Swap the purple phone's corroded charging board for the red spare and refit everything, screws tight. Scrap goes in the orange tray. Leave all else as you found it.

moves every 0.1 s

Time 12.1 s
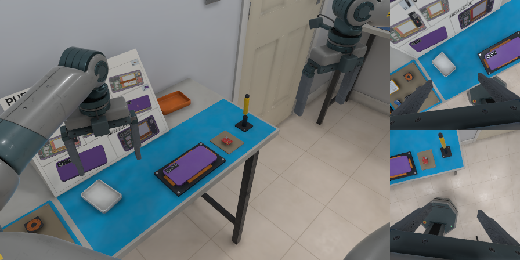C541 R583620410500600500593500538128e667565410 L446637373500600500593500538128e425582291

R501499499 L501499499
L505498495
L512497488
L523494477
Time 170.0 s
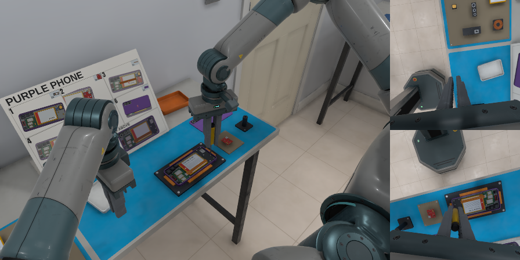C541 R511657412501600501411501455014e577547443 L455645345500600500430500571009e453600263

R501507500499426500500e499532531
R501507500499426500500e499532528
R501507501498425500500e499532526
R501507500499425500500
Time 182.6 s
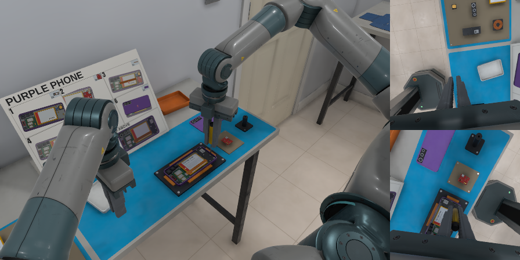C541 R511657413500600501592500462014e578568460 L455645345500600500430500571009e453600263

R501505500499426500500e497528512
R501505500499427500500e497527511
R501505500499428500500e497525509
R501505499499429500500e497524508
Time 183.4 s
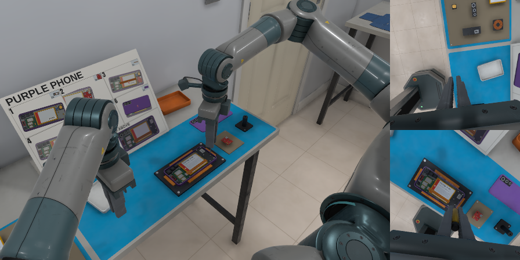C541 R511657413500600501524499597014e577581466 L455645345500600500430500571009e453600263

R501506500499459500500
hold
hold
hold
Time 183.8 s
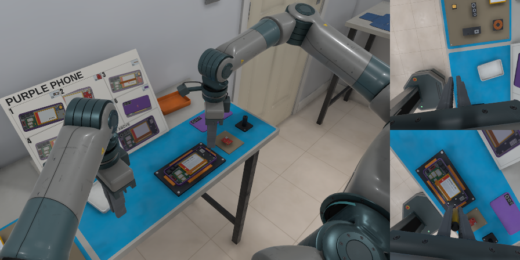C541 R511657413500600500500500600014e576584467 L455645345500600500430500571009e453600263

hold
R501501500499500500500
R501497500499505500500
R501496500499524500500e501492498
R502496500500546500500e501487496
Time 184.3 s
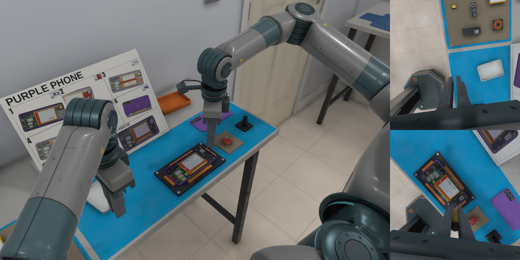C541 R511656413500600500516500599014e577584466 L455645345500600500430500571009e453600263

R502496500500562500500e501483495
R502498500500569500500e501484495
R501499501500570500500
R502500501500570500500
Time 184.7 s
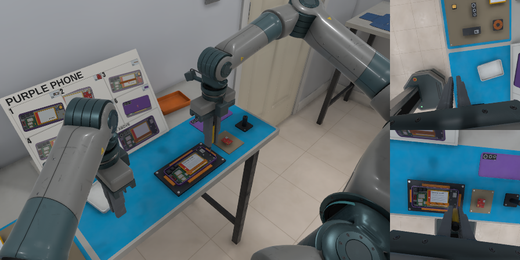C541 R511656413500600500583500556014e577577465 L455645345500600500430500571009e453600263

R501499501500571500500e502483493
R502499500500572501500
R501499500500573501500
R502499499500573500500e501479490
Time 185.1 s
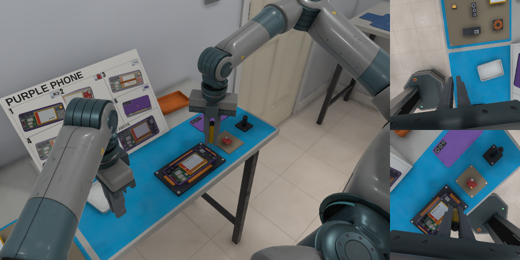C541 R511656413500600500596500473014e578571462 L455645345500600500430500571009e453600263

R501499500499573500500
R502499500500574500500
R502499500500574500500e500477485
R502499500500574500500
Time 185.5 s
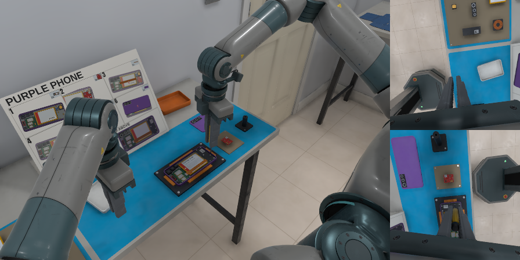C541 R511656413500600500539500408014e578563458 L455645345500600500430500571009e453600263

R501499500500573500500
R501499500500573500500e499474478
R501499500501574500500
R501499500501574500500
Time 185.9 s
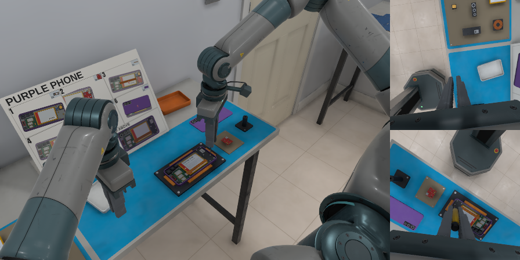C541 R511656413500600500453500412014e579553450 L455645345500600500430500571009e453600263

R502499499500574500500
R502499500500573500500
R502499501500573500500
R501499500500573500500
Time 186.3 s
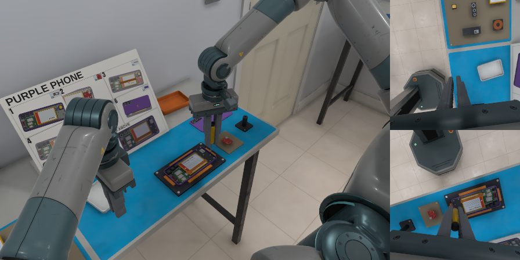C541 R511656413500600499402500482014e578544441 L455645345500600500430500571009e453600263

R501499500500574500500e493475459
R501499500500573500500
R501501500501556500500
R501505500
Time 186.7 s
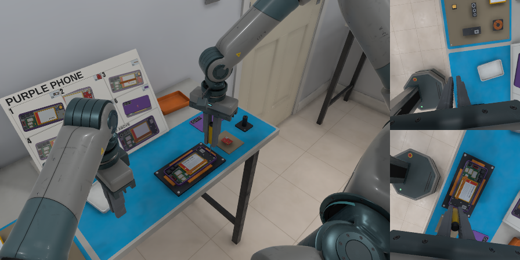C541 R511657412500600500418500557014e576535427 L455645344500600500430500571009e453600263

R502506500500493500500
R502505501500460500500
R502505501500438500500
R501505501499428500500
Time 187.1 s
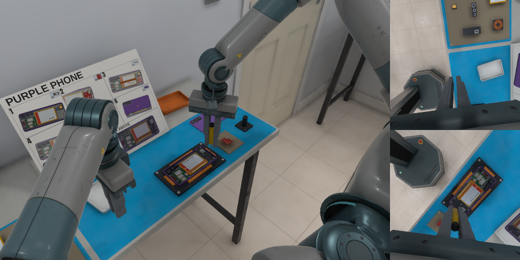C541 R511657412500600501401500515014e576538431 L455645345500600500430500571009e453600263

R501505501499426500500
R501505500499425500500
R501505500499425500500
R501505500499424500500
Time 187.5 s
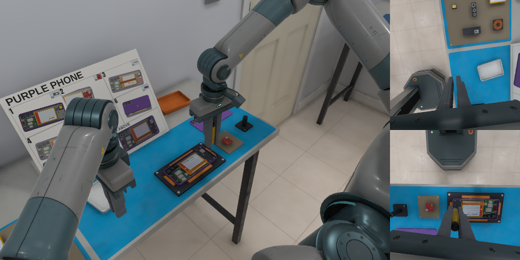C541 R511657412501600501426501433014e577547444 L455645345500600500430500571009e453600263

R501505500499424501500
R501505500499425501500e500534529
R501505500498425500500e500532525
R501505500499425500500
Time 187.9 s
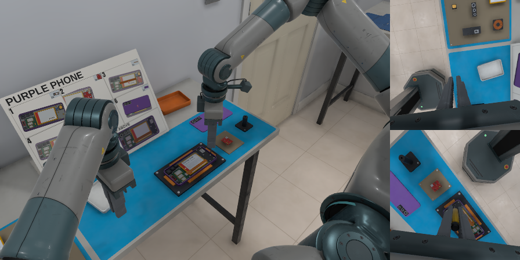C541 R511657413500600501506501400014e578557453 L455645345500600500430500571009e453600263

R501505500499425500500
R501505500499425500500
R501505500498425500500e498531518
R501505500498424500500e497529515
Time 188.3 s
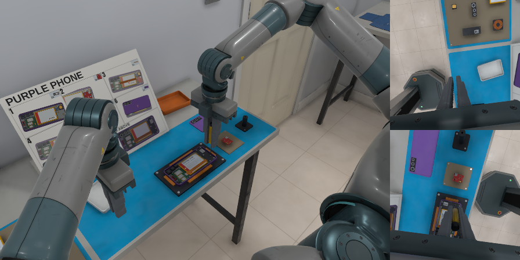C541 R511657413500600501582501442014e578566459 L455645345500600500430500571009e453600263

R501505500499425500500
R501505499499427500500
R501505500499428500500
R501505500499428499500e497525509
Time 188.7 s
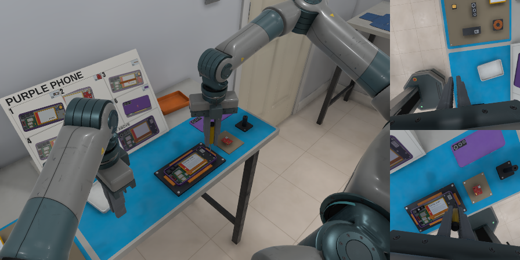C541 R511657413500600501597500526014e577573463 L455645345500600500430500571009e453600263

R502505500499428500500e497523508
R502505500499429500500e497522507
R502505500499429500500e497523507
R502505500500428499500e496524506
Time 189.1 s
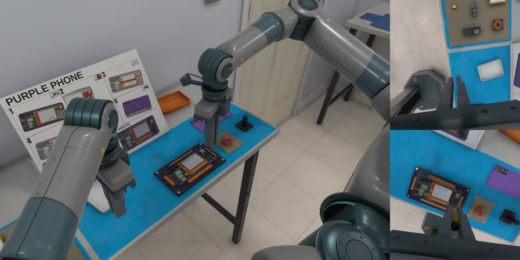C541 R511657413499600500544500590014e577579465 L455645345500600500430500571009e453600263

R502505500500437499500e497520505
R502505500500459500500
hold
R502505500499494500500
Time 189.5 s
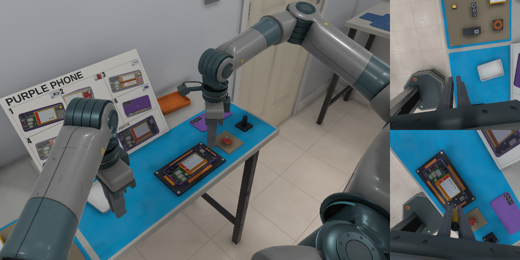C541 R511657413499600500500500600014e577583466 L455645345500600500430500571009e453600263

hold
hold
hold
R501501500500500500500
R501497500500505500500
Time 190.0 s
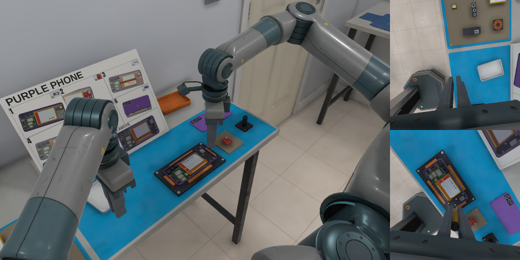C541 R511657413500600500500500600014e577583466 L455645345500600500430500571009e453600263

R501496500500524500500
R502496501499547500500
R502497501500563500500e502485496
R502498501500568500500
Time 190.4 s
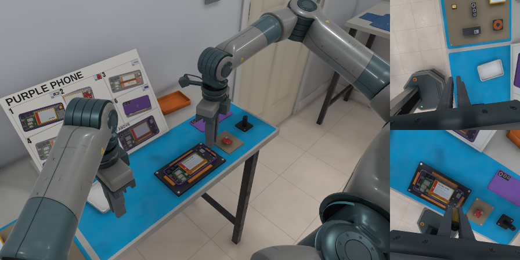C541 R511656413500600500553500585014e577580466 L455645345500600500430500571009e453600263

R501498500500569500500
R501499500500570500500e502483494
R501499501500571501500
R502499500500572501500e502479491
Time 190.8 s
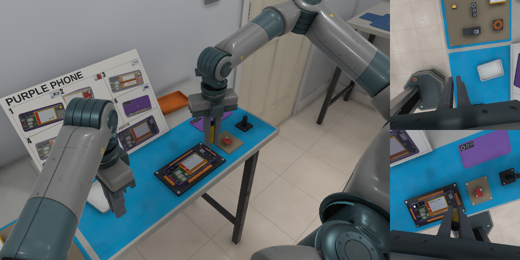C541 R511656413500600500599500517014e578574463 L455645345500600500430500571009e453600263

R502499500500573501500
R502499500499574500500e501478489
R501500500499574500500
R501499500499574500500
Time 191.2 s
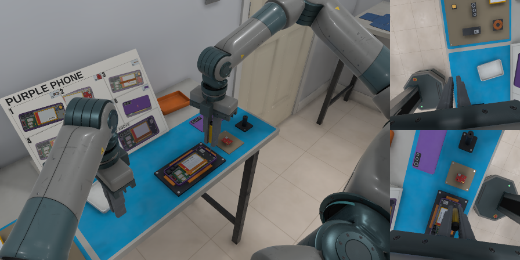C541 R511656413500600500575500434014e578566460 L455645345500600500430500571009e453600263

R501499500500573500500
R502499500500573500500e500475482
R502499500501573500500
R502499499501574500500
